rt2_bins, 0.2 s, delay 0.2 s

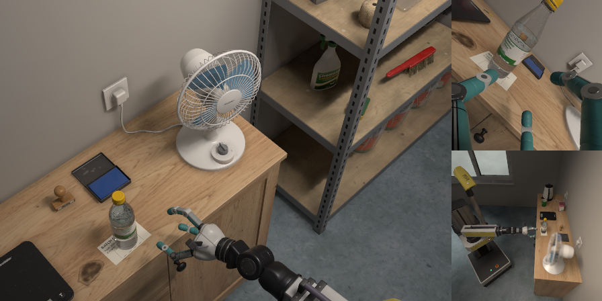R 460 551 103, 49 84 -24, 87 -46 18, 82, tips 0 -54 147, 40 23 147, -41 24 147. Camera -352 446 1464, 62 -1 -79, 2 -100 4

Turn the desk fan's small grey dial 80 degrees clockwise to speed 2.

0 147 102 127 110 99 145 136 128 129 128 127 128 128 129 128 128
